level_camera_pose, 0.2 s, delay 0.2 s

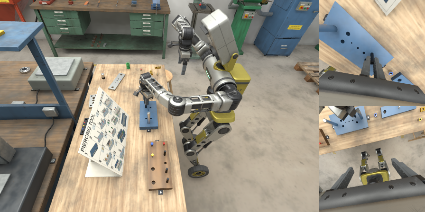R 169 587 892, 0 100 0, -7 0 100, 110. L -47 837 818, 0 100 0, -55 0 83, 11. Base. Camera 921, 4 73 69, 100 -5 0
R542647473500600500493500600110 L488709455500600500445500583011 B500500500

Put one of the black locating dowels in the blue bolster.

L488712455500600500445500583000
